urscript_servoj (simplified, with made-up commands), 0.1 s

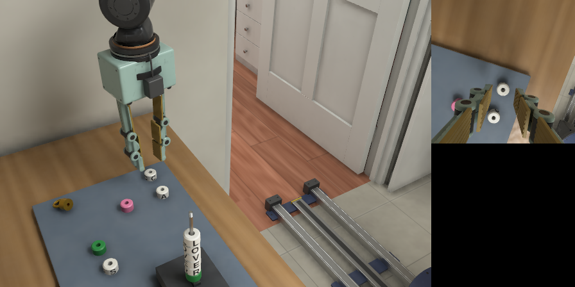R joints 33 55 73 1 52 48, 834 -511 923, 0 1 -100, -99 -17 0, 41. Torso joints 158. Base. Camera 1092 203 1526, -40 -68 -61, -86 51 0
servoj([0.5688, 0.9664, 1.2756, 0.0102, 0.9101, 0.8299])
rq_move(195)
set_torso([0.158])
set_base([0.000, 0.000, 0.0000])

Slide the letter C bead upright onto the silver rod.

servoj([0.5661, 0.9662, 1.2886, -0.0021, 0.8864, 0.8410])
